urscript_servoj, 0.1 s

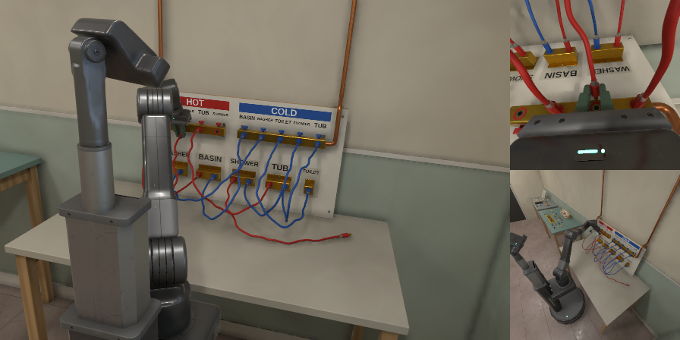R joints -29 46 41 -15 67 31, 759 254 1109, 50 1 -87, 0 100 0, 16. Torso joints 397. Base. Camera -701 -380 1531, 92 19 -34, 23 -97 6
servoj([-0.5044, 0.7971, 0.7077, -0.2581, 1.1775, 0.5442])
rq_move(217)
set_torso([0.397])
set_base([0.000, 0.000, 0.0000])

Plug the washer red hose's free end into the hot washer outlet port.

servoj([-0.5052, 0.7989, 0.6960, -0.2611, 1.1891, 0.5418])
rq_move(254)
